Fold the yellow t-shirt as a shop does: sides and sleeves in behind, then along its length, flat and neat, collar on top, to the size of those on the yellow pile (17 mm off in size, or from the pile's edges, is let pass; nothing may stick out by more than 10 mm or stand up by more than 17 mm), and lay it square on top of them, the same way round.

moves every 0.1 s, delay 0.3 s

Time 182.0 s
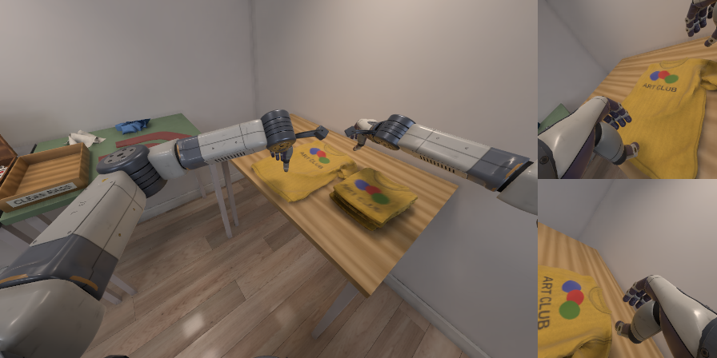C540 R587584402505589545510454588037t515521624i521572626m504573625r488573622l472576609e619550283 L519589375510599513496514401038t515480624i521427625m504427625r487426622l472424609e432560326 E509540

R532499483500505500500 L529500495500505500500 B500500525
R531500482499505500500 L528499494500505500500e522495502 B500500525
R530500481499505500500e514502480 L527500494500505500500 B500500524
R530500481500505500500e514499478 L527500494500505500500 B500500525
R529499481501505500500 L526499493501505500500 B500500524
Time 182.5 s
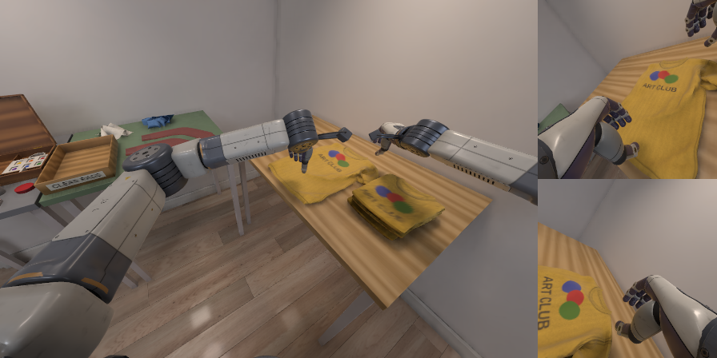C540 R604583393509589545518454587037t515521624i521572626m504573625r488573622l472576609e628550272 L534588372512599512486513402038t515480624i521427625m504427625r487426622l472424609e444560327 E509540

R528501481500505500500 L525501492501505500500 B500500524
R527500481500505500500 L526500493500505500500 B500500523
R527500480499505500500 L526500492500505500500 B500500523
R526500480500504500500 L524500492500504500500 B500500522
R525499481500504500500 L523500492500504499500 B500500522
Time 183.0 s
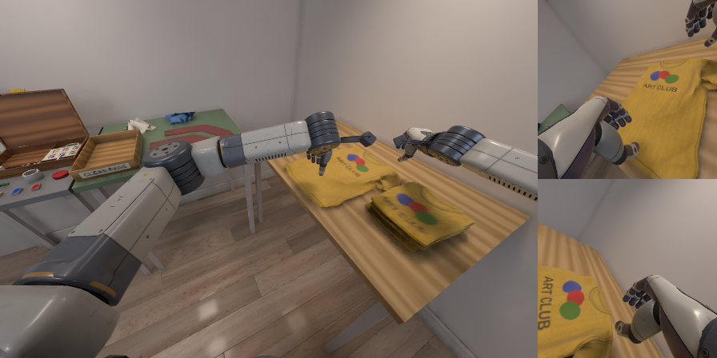C540 R620583382513589544526454585037t515521624i521572626m504573625r488573622l472576609e634551261 L548588368513599511477514404038t515480624i521427625m504427625r487426622l472424609e454558327 E509540

R524500481500504500500 L522500491500505499500 B500500521
R523501481500505500500 L521500491500504500500 B500500520
R522501481500504500500e506499481 L521500491500504500500 B500500519
R521500481500504500500e505498483 L521500492500504500500 B500500519
R519499482500504500500 L519500492500504500500 B500500519
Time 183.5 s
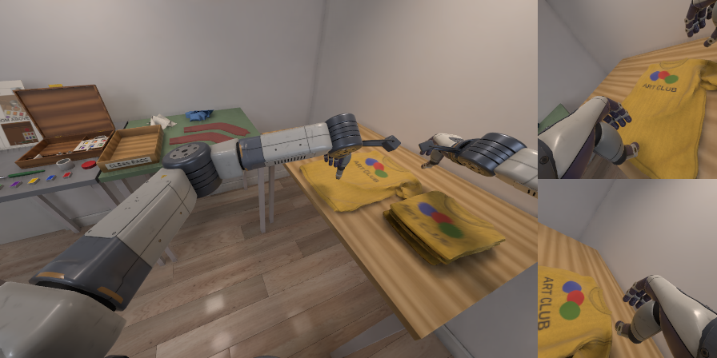C540 R634583372517589542533454583037t515521624i521572626m504573625r488573622l472576609e639552250 L561589364514598510469514406038t515480624i521427625m504427625r487426622l472424609e464559326 E509540

R518500483499504500500 L517500492500503500500 B500500518
R517500484499503500500 L517499492500503500500 B500500517
R517500484500503500500 L517500492500503500500 B500500516
R515500484500503500500 L515500492500503500500 B500500514
R514500485500503500500 L514500492500503500500 B500500514
